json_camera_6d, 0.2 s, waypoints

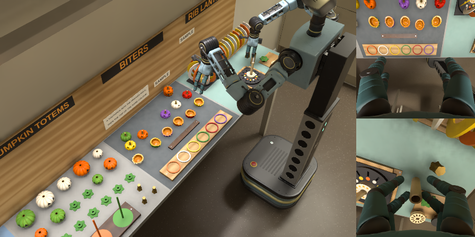R 464 -414 2269, 2 66 75, 33 -71 62, 44, tips 19 -30 131, 19 30 131, -19 19 130, -19 -18 130. L 137 -173 1713, 2 66 75, 64 -58 49, 112, tips 19 66 131, 19 -66 131, -19 -66 131, -19 66 131. Base. Camera 1514, -2 -66 -75
{"right": {"position": [0.464, -0.414, 2.269], "rotation": [-0.944, -0.235, 0.230, 0.328, -0.711, 0.622], "gripper": 0.044, "thumb": [0.019, -0.030, 0.131], "index": [0.019, 0.030, 0.131], "middle": [-0.019, 0.019, 0.130], "ring": [-0.019, -0.018, 0.130]}, "left": {"position": [0.137, -0.173, 1.713], "rotation": [-0.764, -0.477, 0.434, 0.645, -0.584, 0.494], "gripper": 0.112, "thumb": [0.019, 0.066, 0.131], "index": [0.019, -0.066, 0.131], "middle": [-0.019, -0.066, 0.131], "ring": [-0.019, 0.066, 0.131]}, "base": [0.000, 0.000, 0.000]}

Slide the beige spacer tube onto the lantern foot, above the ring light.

{"right": {"position": [0.463, -0.421, 2.259], "rotation": [-0.944, -0.235, 0.230, 0.328, -0.711, 0.622], "gripper": 0.044, "thumb": [0.019, -0.030, 0.132], "index": [0.019, 0.030, 0.132], "middle": [-0.019, 0.003, 0.124], "ring": [-0.019, -0.003, 0.124]}, "left": {"position": [0.137, -0.173, 1.713], "rotation": [-0.764, -0.477, 0.434, 0.645, -0.583, 0.494], "gripper": 0.112, "thumb": [0.019, 0.066, 0.131], "index": [0.019, -0.066, 0.131], "middle": [-0.019, -0.066, 0.131], "ring": [-0.019, 0.066, 0.131]}, "base": [0.000, 0.000, 0.000]}
